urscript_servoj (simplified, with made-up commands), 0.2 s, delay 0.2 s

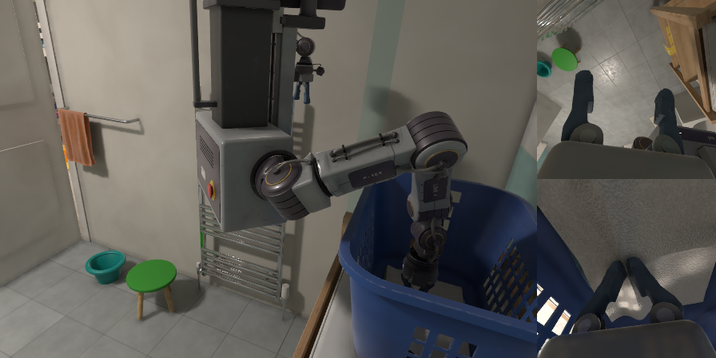R joints 127 30 13 111 29 -12 110, 363 -291 956, 3 -1 -100, 72 -69 2, 1. L joints 162 8 -40 72 -76 -84 35, 353 369 1324, 0 0 -100, 0 -100 0, 72. Torso joints 578. Base. Camera -225 -748 1517, 35 85 -39, 93 -36 4
right: servoj([2.2214, 0.5161, 0.2288, 1.9341, 0.5026, -0.2155, 1.9205])
right: rq_move(250)
left: servoj([2.8249, 0.1423, -0.7020, 1.2637, -1.3230, -1.4693, 0.6134])
left: rq_move(0)
set_torso([0.578])
set_base([0.000, 0.000, 0.0000])

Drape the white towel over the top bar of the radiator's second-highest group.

right: servoj([2.6183, 0.5088, 0.2063, 2.1036, 0.6084, -0.3026, 1.8671])
right: rq_move(255)
set_base([0.000, 0.000, -0.0002])
